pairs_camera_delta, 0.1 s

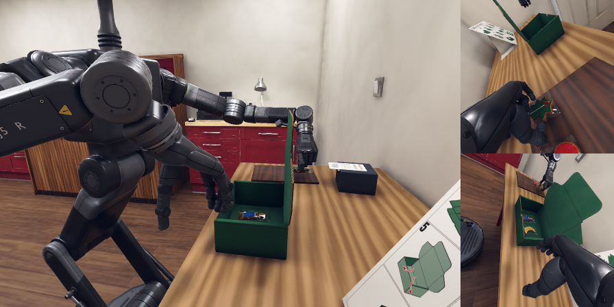R -65 96 396, -2 98 21, 72 -13 68, 84, tips 15 -3 124, 21 96 126, 4 97 125, -13 96 122, -27 94 107. L 273 63 924, 2 97 26, 18 -25 95, 32, tips 15 -15 109, 16 -80 112, 6 -44 66, -10 -41 59, -21 -41 53. Base. Camera 1189, -2 -97 -25

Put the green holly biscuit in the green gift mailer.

R: position x=+0 y=+0 z=+0 rotation rx=+0.1 ry=+0.0 rz=+0.0 grip=-1 thumb thumb_x=+0 thumb_y=+0 thumb_z=+0 middle middle_x=+0 middle_y=-1 middle_z=+1 ring ring_x=+0 ring_y=+0 ring_z=+0 little little_x=-1 little_y=+3 little_z=-2 | L: position x=-1 y=-22 z=-6 rotation rx=-0.1 ry=+0.0 rz=+0.0 grip=-15 thumb thumb_x=+1 thumb_y=-4 thumb_z=+0 index index_x=+0 index_y=+4 index_z=+0 middle middle_x=+0 middle_y=+0 middle_z=-2 ring ring_x=+0 ring_y=-1 ring_z=-2 little little_x=+0 little_y=+0 little_z=+0 | base forward=+0 left=+0 turn_left=+0.0
